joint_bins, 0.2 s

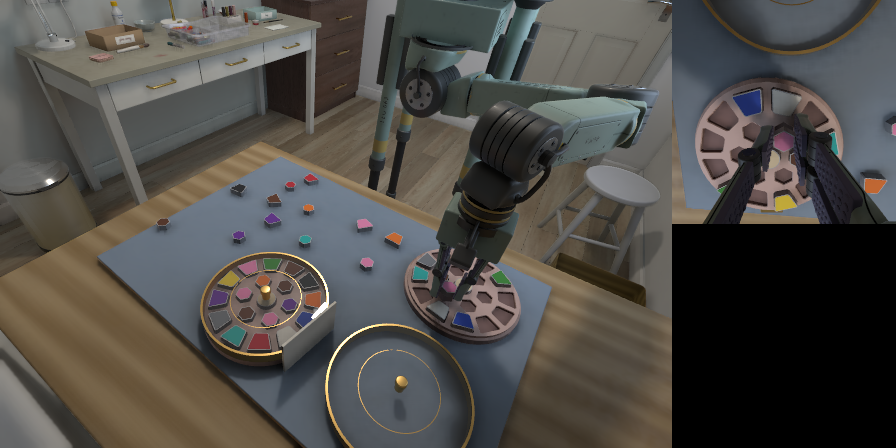R joints -77 100 80 104 78 97 -26, 667 194 841, 0 0 -100, -5 -100 0, 21. Torso joints 550. Base. Camera 1069 176 1257, -68 -32 -66, -47 88 7

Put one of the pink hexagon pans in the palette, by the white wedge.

128 126 131 130 131 126 128 33 128 128 128 128
